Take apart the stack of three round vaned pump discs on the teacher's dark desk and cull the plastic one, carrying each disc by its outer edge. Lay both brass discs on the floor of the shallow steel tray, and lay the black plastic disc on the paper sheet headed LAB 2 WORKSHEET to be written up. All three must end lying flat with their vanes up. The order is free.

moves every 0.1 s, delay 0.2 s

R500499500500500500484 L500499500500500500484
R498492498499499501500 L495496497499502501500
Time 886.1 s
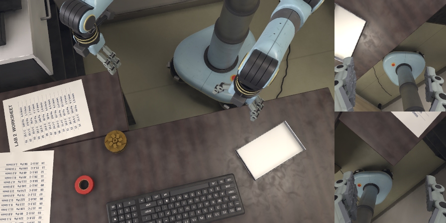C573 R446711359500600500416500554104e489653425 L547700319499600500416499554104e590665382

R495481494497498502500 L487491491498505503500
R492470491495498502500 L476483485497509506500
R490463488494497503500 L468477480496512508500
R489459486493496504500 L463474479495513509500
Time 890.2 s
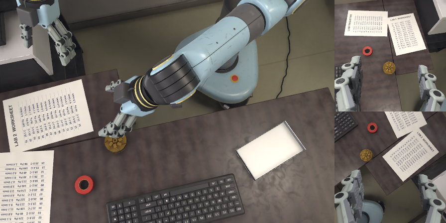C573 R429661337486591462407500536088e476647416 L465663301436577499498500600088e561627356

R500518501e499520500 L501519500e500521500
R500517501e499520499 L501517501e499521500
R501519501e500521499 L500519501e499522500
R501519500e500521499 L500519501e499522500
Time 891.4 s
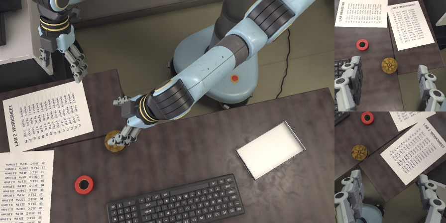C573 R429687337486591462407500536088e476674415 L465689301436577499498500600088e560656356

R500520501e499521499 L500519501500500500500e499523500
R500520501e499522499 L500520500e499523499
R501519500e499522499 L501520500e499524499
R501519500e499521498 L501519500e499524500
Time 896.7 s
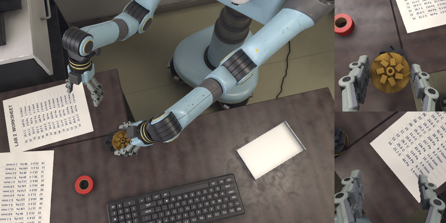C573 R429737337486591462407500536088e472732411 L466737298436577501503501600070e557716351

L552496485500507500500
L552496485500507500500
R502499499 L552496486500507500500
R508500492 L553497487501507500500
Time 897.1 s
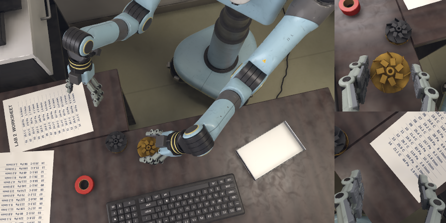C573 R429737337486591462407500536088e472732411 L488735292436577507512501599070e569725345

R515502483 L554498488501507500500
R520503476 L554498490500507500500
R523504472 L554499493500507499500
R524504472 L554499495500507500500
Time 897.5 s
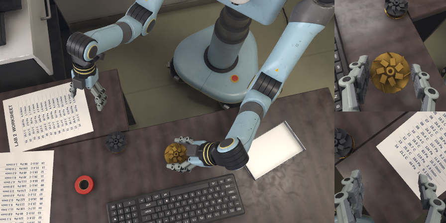C573 R434738330486592462407500536088e477731407 L511735287437576514522501598070e584730339

R524504471 L555500497501506500500
R525504471 L555501499501504500500
R525504472 L555502501
R524503472499500501500 L555503504500502500500
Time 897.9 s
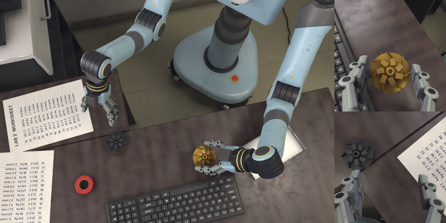C573 R445740318486592463407500536088e486727399 L534735285438577518529500596070e601734334

R523503473 L555503507
R519503478 L554504509
R514501484 L554505510501502500500
R507500492 L553505512
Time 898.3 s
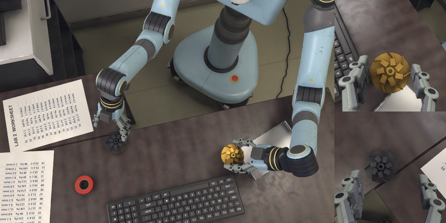C573 R454742306485591462407499536088e493722393 L557737288439577519531501595070e625737335

L554506513
L554506513500502500500
R500500501 L553505513
L551505512
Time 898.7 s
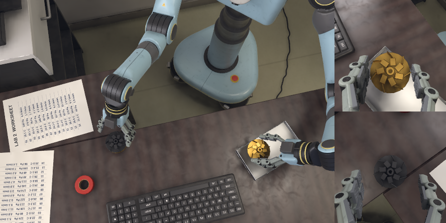C573 R456742304485591462407500536088e494721392 L580740293439577520533501595070e655731341

L547504512501501500500
L536503509
L523501506500501499500
L512500503
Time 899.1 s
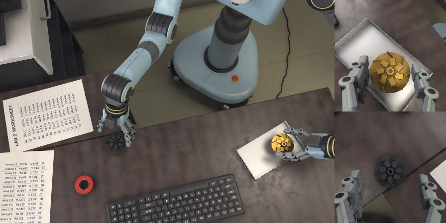C573 R456742304485591462407500536088e494721393 L598742298439576522534500594070e677715347

hold
hold
L500499500
R500500500 L499500501
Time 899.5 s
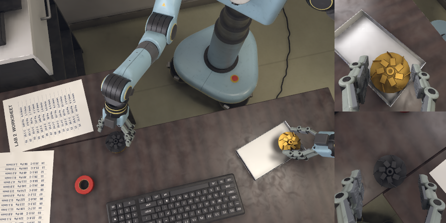C573 R456742304485591462407500536088e494721393 L602743299440577522534500594070e684702350

R499506497 L493505503500501500500
R498512494 L488512504
R497514493 L489516503
R497512494 L495517502
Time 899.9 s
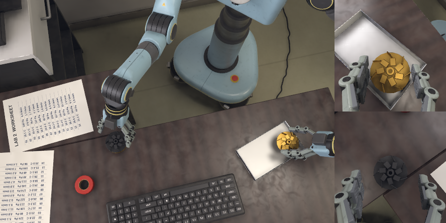C573 R456744303485591462407500536088e494721392 L600744299440577523535500594070e683705350

R498510496 L499513501
R499509497 L500509501
R499505498 L500504501
hold
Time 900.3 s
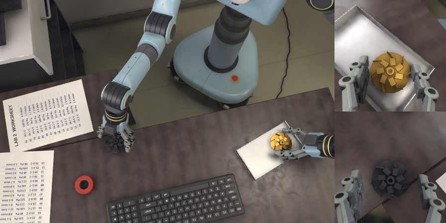C573 R455749300485591462407500536088e493720392 L598751300440577523535500594070e680715350

hold
R500500501500500499479 L500500500500500500510
hold
hold
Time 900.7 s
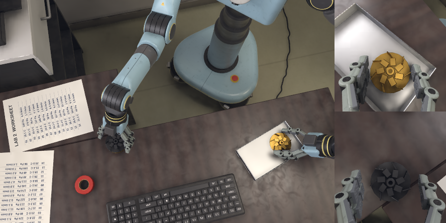C573 R455750300485591462407500536088e493720392 L598752300440577523535500594070e680715351

hold
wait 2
R501499500500500500493
R501499500500500500504
hold
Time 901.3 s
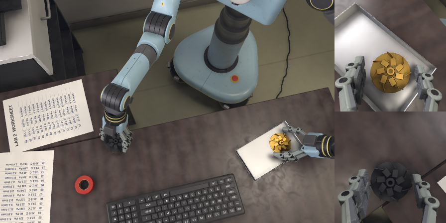C573 R455750300486591462407500536071e493720392 L598752300440577523535500594080e679716351

hold
hold
hold
R499488501 L499487501
R495478503 L496476501
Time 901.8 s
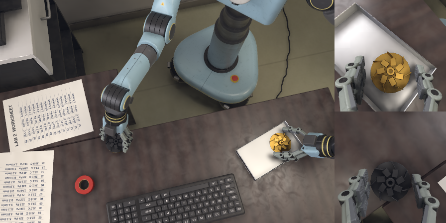C573 R455750300486591462407500536071e493720392 L598752300440577523535500594080e679716351

R484479510500501500500 L486474498
R472491517500502500500 L473480494500500501508
R463499521500503500500 L459487489500499501500
R460502523500504500500 L450492487500498500500
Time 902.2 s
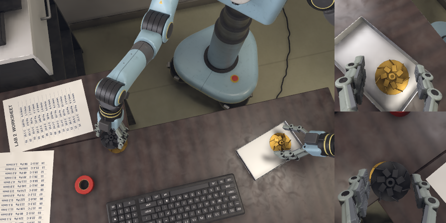C573 R448743304485591462407500537071e489718393 L592743299440577522535500594081e673720347

R461502523500504500500 L446494485
R461502523500504500500 L445494485500498500500
R461501524501504500500 L445494486500498500500
R461501524501504500500 L445494487500498500500
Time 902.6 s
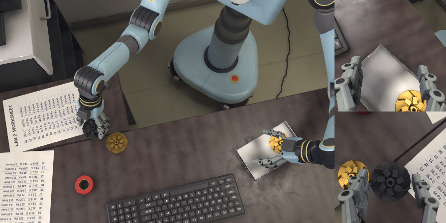C573 R431744313483591463410500543071e479720399 L570740292439576521533500594088e642736338

R461502523500504501500 L445495488500498500500
R463502522500503501500 L445497490499498500500
R471501518500503500500 L445498493499498500500
R480500512 L445499496499497500500
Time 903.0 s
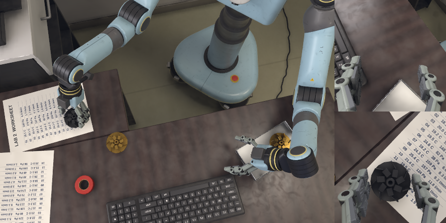C573 R414746323481592465412500547071e469719405 L546737287439576520531499595088e613736334

R490500506 L445500499499496500500
L445501501499495500500
L445502504499493500500
L445504507499492500500
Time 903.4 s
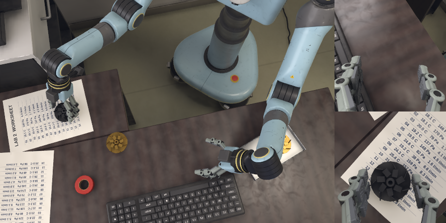C573 R409746326480592465413500549071e466718406 L525737286438577518527499596088e597733335

L445505510499492501500
L446506512499493501500
L447507515499493500500
L448508517499492500500
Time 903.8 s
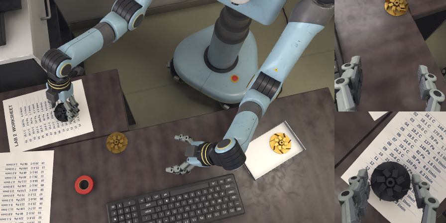C573 R409746326480592465413500549071e466718406 L502739289437577512517499598088e579730341

L448508517499492501500
L448508517499493501500
L450507516500493501500
L454507515500493500500
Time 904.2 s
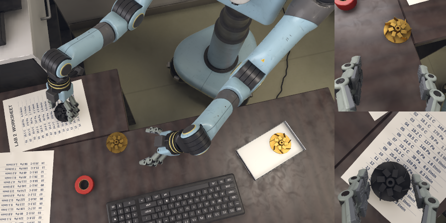C573 R409746326480592465413500549071e466718406 L479742295436577505507500600088e565726349

L465506512499494500500
L477504508499496501500
L489502504
hold
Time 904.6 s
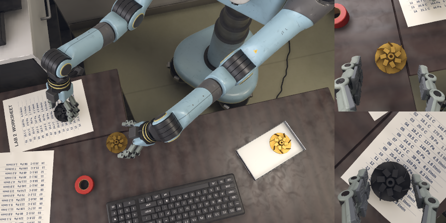C573 R409746326480592465413500549071e466718406 L460744302436577499498500600088e555717355

hold
hold
R498506497499501500500 L496507499
R496513494 L492513498500500499500
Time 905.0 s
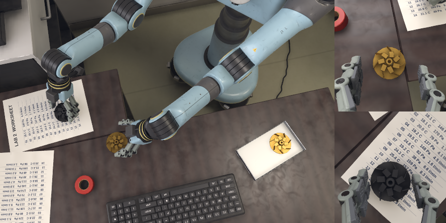C573 R409746326480592465413500549071e466718406 L459745302435576498498500600088e554717355

R497516495 L490513498
R499514498 L491510499
R501512501 L492508501
R501508501 L494507501
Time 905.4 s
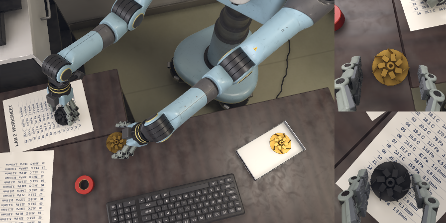C573 R407751324480591464413500550071e466717406 L456750301436577499498500600088e553712353

R500503500 L497504500
hold
hold
R501501501500500500517 L500500501500500500478
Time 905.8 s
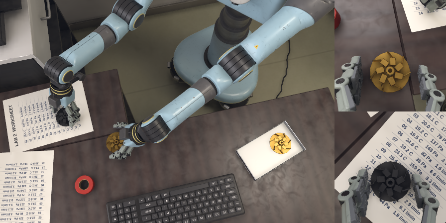C573 R408754324480591464413500550071e466719406 L454752301436577498498500600088e552707352

hold
L500499500
hold
hold
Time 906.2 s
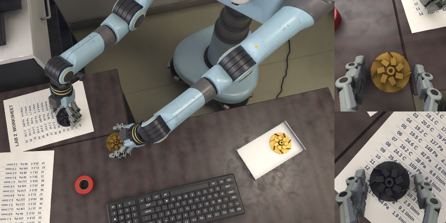C573 R408754324480591464413501550087e466719407 L454752301436577498497500600070e552707352

hold
L500500502500500500495
hold
L500500501
hold
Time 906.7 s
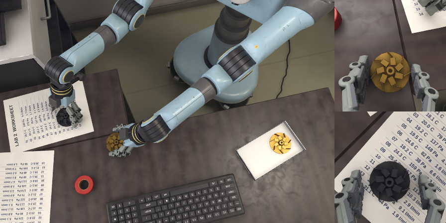C573 R408754324480591464413500550088e466719407 L454752301436577498497501600070e552708352

hold
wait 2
R501489503 L503490500
R503478505 L508479499
R508470507 L516475495500501501500
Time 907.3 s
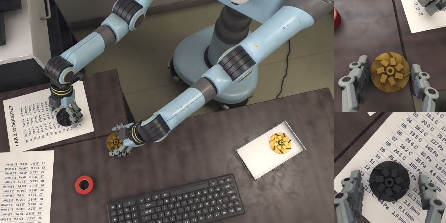C573 R408754324480591464413500550088e466719407 L454752301436577498497501600070e552708352

R512468509500500500516 L526479491501503501500
R517469510 L536486485501505500500
R520471511 L544490480500507500500
R518477509 L547492479500508500500
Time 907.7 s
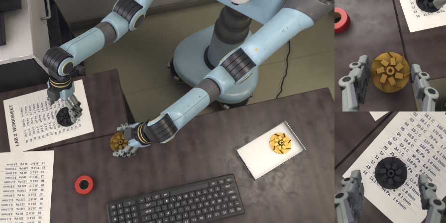C573 R410743327480591464413500550089e467720407 L460744299436577500499500600070e555714352

R513485507501500500500 L548492478500508500500
R507493504 L548492478500508500500
L549493479500508500500
R500499500 L549494481500508500500
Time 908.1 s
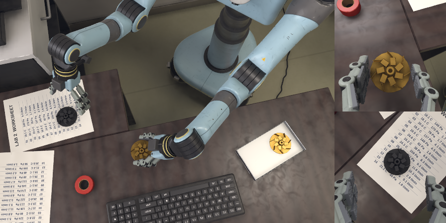C573 R418733331480591464413500550104e469723407 L482740289436577507511500599070e568721343

L550494484501508500500
L551494486501508500500
L552495488500508500500
L553497491500506500500
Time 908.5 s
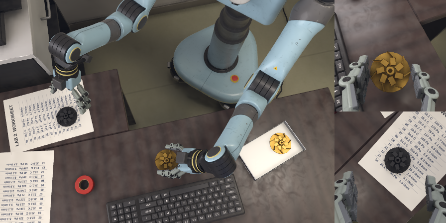C573 R418733331480591465413500550104e469722407 L503738282437577515522500597070e580723336

L553499495500504500500
L554500498500503500500
L554501501
L553502503501502500500
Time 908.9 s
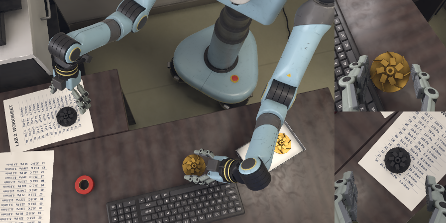C573 R418733331480591465413500550104e469722407 L523737279438577518529500596070e592726332

L552503506501502500500
L553503508501502500500
L553504510500502500500
L552505511500502500500
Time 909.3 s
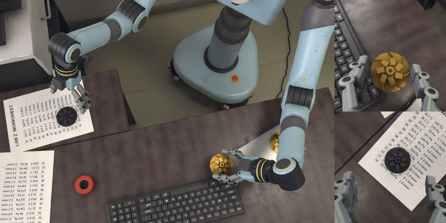C573 R418733331480591465413500550104e469722407 L545739280439577520532500595070e610732332

L551505511
L550504510501502500500
L546503509
L535502507
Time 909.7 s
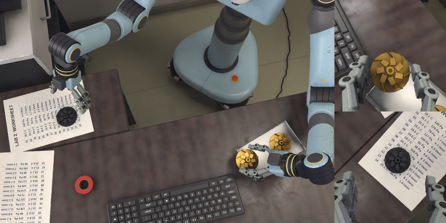C573 R418733331480591465413500550104e469722407 L570741285440577521534500594070e640734336

L523501505500501500500
L511500503
hold
hold
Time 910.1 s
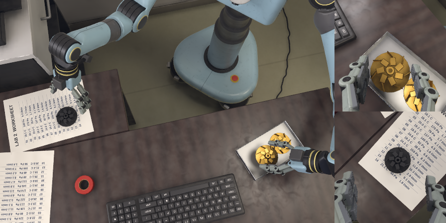C573 R418733331480591464413500550104e469722407 L583742287440577523535500594070e651731339

hold
hold
hold
L501499500
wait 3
L493505504
L487512506
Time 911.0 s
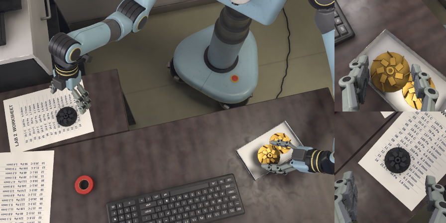C573 R418733331480591465413500550104e469722407 L583743288440577523536500593070e652731339

L489517505
L495518503
L499514501
L500509500500500500510
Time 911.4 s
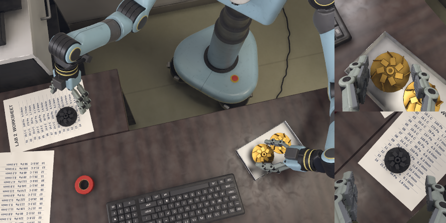C573 R418733331480591465413500550104e469722407 L579748289440577523536500593070e649735341

L501505501
L501501501
hold
hold
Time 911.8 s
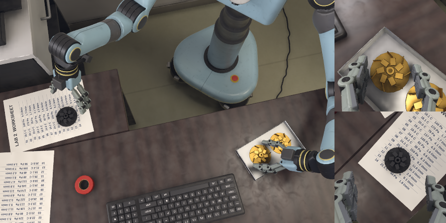C573 R418733331480591464413500550104e469722407 L579752289440576523536500593077e649736342

L500500500
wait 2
L500490500
L501479499
L505471498
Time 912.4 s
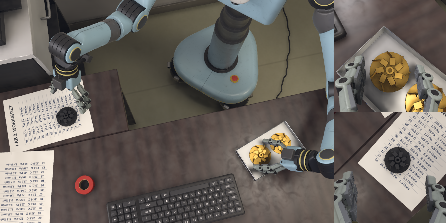C573 R418733331480591465413500550104e469722407 L579752289440577523536500593080e649736341

L509468497500500500524
L516468495
L519470493
L517477494
